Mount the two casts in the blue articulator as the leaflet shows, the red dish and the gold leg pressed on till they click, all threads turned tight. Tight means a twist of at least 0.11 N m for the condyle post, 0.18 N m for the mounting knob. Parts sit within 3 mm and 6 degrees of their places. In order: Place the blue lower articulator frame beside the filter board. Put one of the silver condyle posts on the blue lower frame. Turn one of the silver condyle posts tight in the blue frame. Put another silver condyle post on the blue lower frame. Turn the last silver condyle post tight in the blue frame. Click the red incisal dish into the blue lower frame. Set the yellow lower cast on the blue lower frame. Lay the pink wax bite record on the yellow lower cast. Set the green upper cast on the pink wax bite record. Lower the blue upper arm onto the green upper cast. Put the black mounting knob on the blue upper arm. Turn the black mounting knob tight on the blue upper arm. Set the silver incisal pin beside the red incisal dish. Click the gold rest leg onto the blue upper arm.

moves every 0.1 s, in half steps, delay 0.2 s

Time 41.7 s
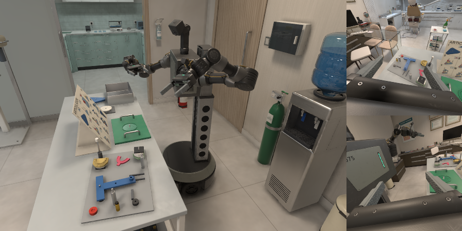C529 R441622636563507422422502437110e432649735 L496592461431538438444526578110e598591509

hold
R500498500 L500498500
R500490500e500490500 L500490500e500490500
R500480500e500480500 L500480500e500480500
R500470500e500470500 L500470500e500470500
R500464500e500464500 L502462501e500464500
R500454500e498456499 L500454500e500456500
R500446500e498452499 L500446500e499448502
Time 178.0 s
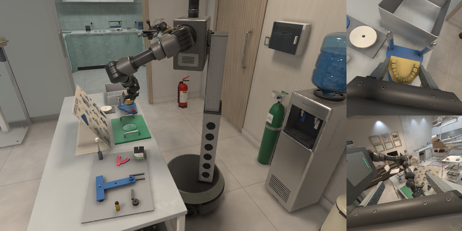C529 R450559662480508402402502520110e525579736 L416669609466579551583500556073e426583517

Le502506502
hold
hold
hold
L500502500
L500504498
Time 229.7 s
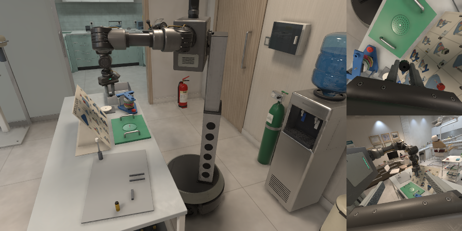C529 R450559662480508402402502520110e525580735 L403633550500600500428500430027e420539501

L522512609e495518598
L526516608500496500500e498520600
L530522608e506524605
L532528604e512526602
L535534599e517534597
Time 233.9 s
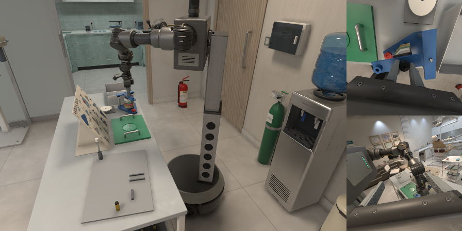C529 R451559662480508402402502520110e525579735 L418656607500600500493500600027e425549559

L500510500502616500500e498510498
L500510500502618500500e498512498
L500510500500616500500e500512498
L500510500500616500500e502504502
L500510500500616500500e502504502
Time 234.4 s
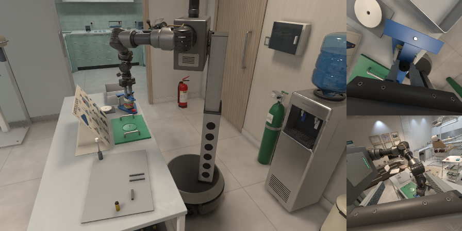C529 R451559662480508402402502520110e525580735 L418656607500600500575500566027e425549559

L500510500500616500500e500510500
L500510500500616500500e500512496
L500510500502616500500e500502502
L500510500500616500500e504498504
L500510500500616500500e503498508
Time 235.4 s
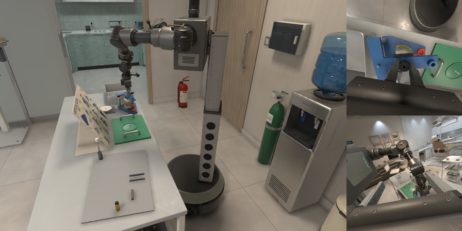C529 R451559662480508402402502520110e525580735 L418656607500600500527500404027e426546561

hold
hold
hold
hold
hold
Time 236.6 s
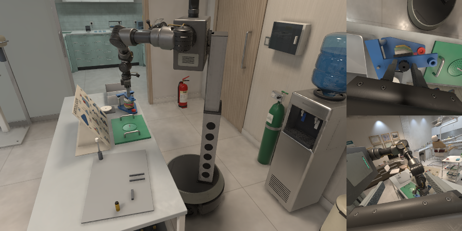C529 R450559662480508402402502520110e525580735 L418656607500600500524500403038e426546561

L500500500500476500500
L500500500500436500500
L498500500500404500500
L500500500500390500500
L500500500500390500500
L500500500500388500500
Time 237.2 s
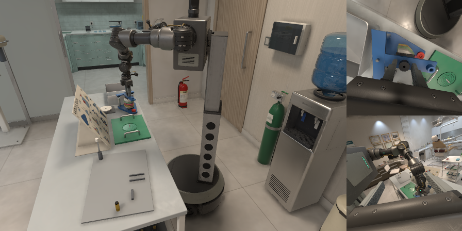C529 R450559662480508402402502520110e525580735 L418656607500600500559500419038e425549559

L500500500500388500500
L500500498500392500500
L500502498500392500500
L500500500500390500500
L500500500500390500500
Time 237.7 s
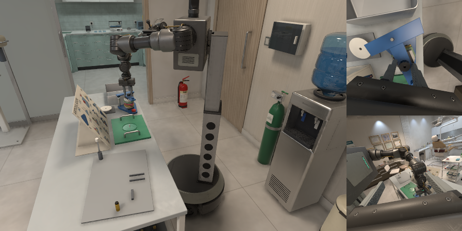C529 R450559662480508402402502520110e525580735 L418656607500600500600500495038e424557554

L500500500500390500500
L500500500500390500500e502518496
L502500500500390500500e502508500
L500500500500388500500e500496504
L502500498500388500500
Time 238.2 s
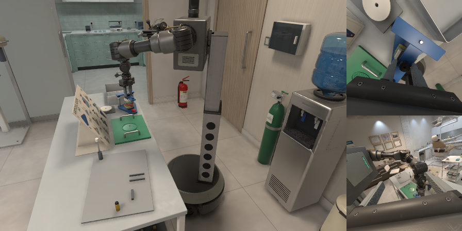C529 R450559662480508402402502520110e525580735 L418656607500600500560500580038e424564552

L500500500500388500500e500498502
L500500500500390498500e500496502
L500500500500390498500e500494504
L500500500500390500500e500496500
L500498500500390500500
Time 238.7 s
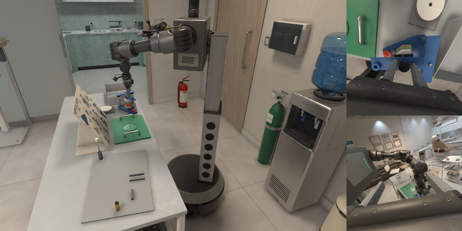C529 R450559662480508402402502520110e525580735 L418656607500600500466500594038e424564552

L500498500500388500500e500498502
L500500498500390500500
L500500498498390500500e502498502
L500502498500390498500e500498502
L500500500500392500500e500498502
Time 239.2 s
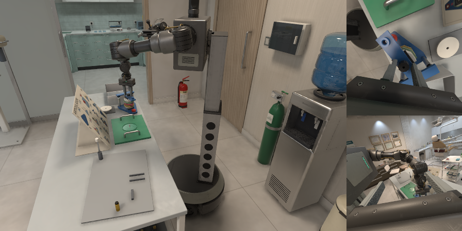C529 R450559662480508402402502520110e525580735 L418656607499600500401499515038e424564552

L500500500500390500500e500498500
L502498500500390500500
L500498500500412500500e502510498
L500502498500456500500
hold
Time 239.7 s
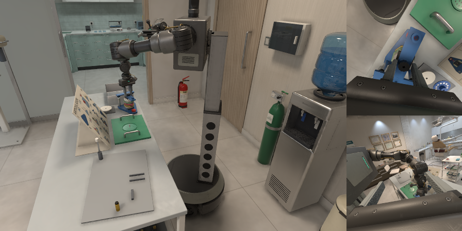C529 R450559662480508402402502520110e525579735 L418656607500600500426500433038e425564552

hold
L500498500500500500500
hold
hold
L500500500500500500462
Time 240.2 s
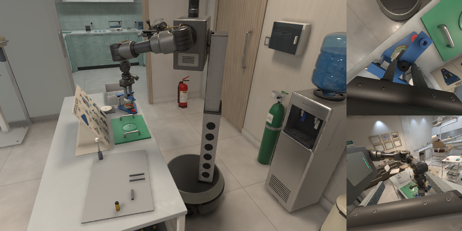C529 R450559662480508402402502520110e525579735 L418656607500600500449500414038e425565552

hold
hold
hold
hold
hold
L500502498
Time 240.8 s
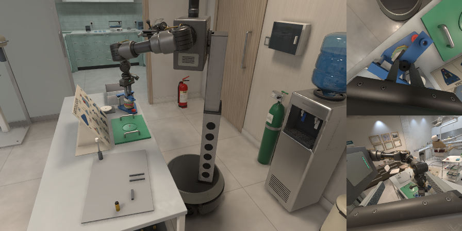C529 R450559662480508402402502520110e525579735 L418656607500600500449500414027e425565552

L500506498
L500510498500508500500
L500512498500544500500
L500512498500584500500e497482508
L500512498500608498500e497474510
L500512498500612500500e498478514
L500512498500612500500e500478514
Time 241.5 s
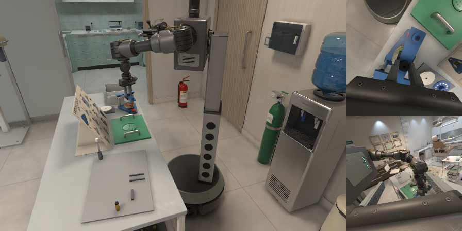C529 R451559662480508402402502520110e525580735 L418656607500600500420500440027e425563553

L500512498500610500500e500476514
L500512498500612500500
L498512498498612502500
L498512498498612502500
L498512498500612502500
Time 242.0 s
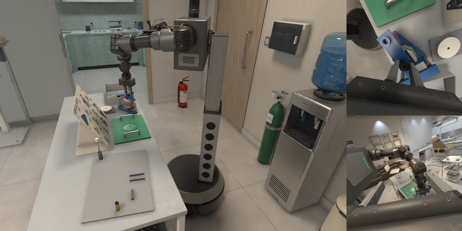C529 R451559662480508402402502520110e525580735 L418656607500600500406500533027e424555555

L498512498500612500500
L498512498500612500500e503494508
L498512498500612500500e502502502
L498510498500610500500e502502504
L498510500500612500500e502506502
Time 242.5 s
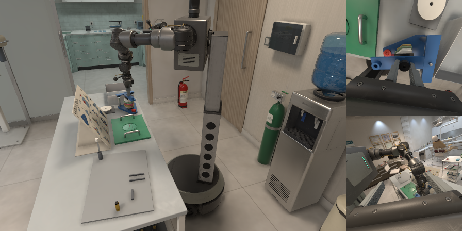C529 R451559662480508402402502520110e525580735 L418656607500600500475500597027e425550559

L498512500500614502500e502508502
L498512500502612502500e500506500
L498510500500612500500e500510496
L498510500500612500500e500508502
L498510500500612500500e502502504
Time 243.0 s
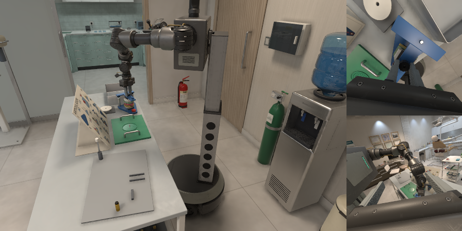C529 R451559662480508402402502520110e525579735 L418656607500600500566500575027e425549559

L500510500500612500500e502504502
L500510500500612500500e502506502
L500510500500612500500e500510500
L500510500500614500500e500512502
L500510500500612500500e500512500
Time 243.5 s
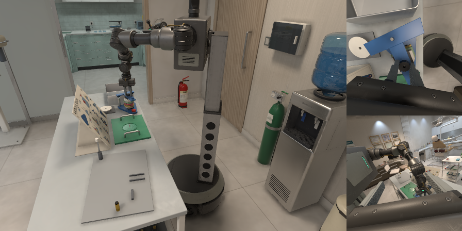C529 R451559662480508402402502520110e525579735 L418656607500600500600500497027e425549559

L500510500500612500500e502506502
L500510500500612500500e504492515
L500510500500604500500
L502506500500568500500
L502500500500530500500
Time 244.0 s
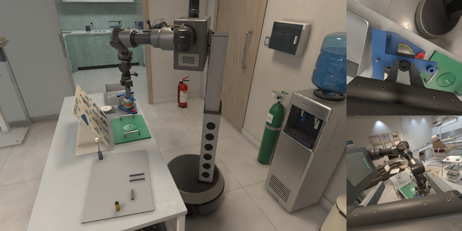C529 R451559662480508402402502520110e525580735 L418657607500600500552500415027e425548560

hold
hold
hold
hold
hold
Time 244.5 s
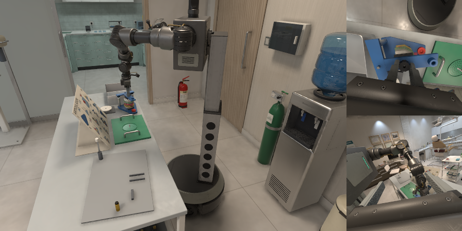C529 R450559662480508402402502520110e525580735 L418656607500600500525500403027e426546561

L500500500500500500511
hold
hold
hold
hold
hold
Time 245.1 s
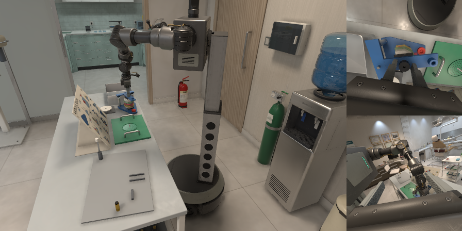C529 R450559662480508402402502520110e525580735 L418656607500600500525500403038e426546561

L500500500500478500500
L500500500500436500500
L500500498500402500500
L500500498500390500500
L500500498500388500500
L500500500500390500500
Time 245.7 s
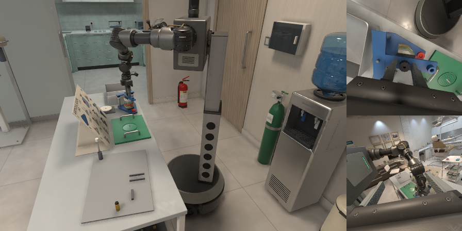C529 R450559662480508402402502520110e525580735 L418656607500600500559500419038e425549559

L500500500500390500500
L500502500500390500500
L500502498500392500500
L500500500500390500500
L500500500500388500500
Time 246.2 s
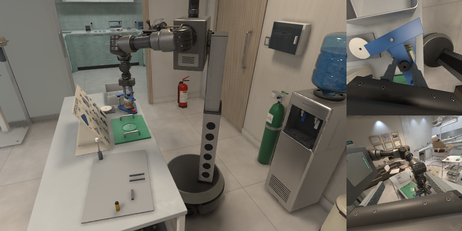C529 R450559662480508402402502520110e525580735 L418656607500600500600500505038e424557555

L500500500500390500500
L500500498500390500500e502518498
L500500498498390500500e502504498
L500500500500390500500e500496504
L502500500500392500500
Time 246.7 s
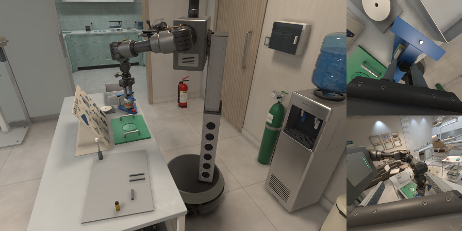C529 R450559662480508402402502520110e525580735 L418657607500600500560500580038e425564552

L500498500500390500500e500500500
L500500500500388500500e502504504
L500500500500390500500e500494502
L502500500500390500500e500496500
L500500500500388500500e500500500
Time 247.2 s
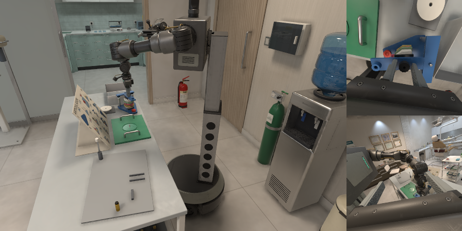C529 R450559662480508402402502520110e525580735 L418656607500600500457500590038e425564552

L500500500500388500500e500498500
L500500498500388498500e500502500
L500498500500390498500e500498500
L500500500500412500500
L500500500500456500500
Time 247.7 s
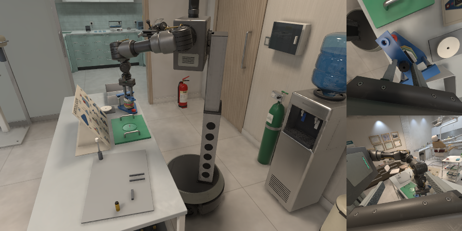C529 R450559662480508402402502520110e525580735 L418657607500600500403500525038e425564552

L500500498500486500500
L500500498
hold
L500500500500502500462
hold
